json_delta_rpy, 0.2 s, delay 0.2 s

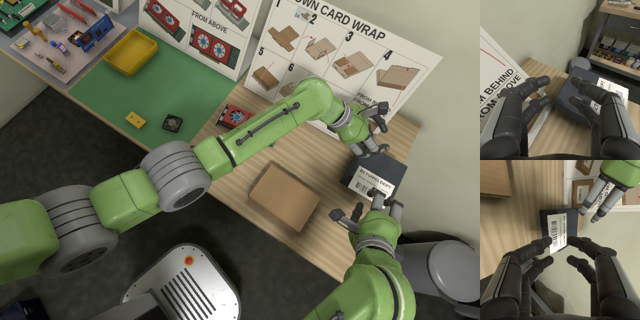R 621 -121 142, 73 20 -65, 62 17 76, 22, tips 19 -19 147, 18 19 147, -18 19 146, -18 -19 146. L 769 -24 124, 55 -60 -58, -74 -68 0, 30, tips 18 23 147, 18 -23 147, -18 -23 146, -18 23 147. Base. Camera 318 0 717, 24 25 -94, 76 -65 2

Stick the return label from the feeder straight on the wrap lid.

{"right": {"position": {"x": 11.4, "y": 2.7, "z": -17.7}, "rotation": {"roll": 0.7, "pitch": -2.9, "yaw": 0.1}, "grip": 0.18}, "left": {"position": {"x": 0.3, "y": -1.6, "z": -9.3}}}
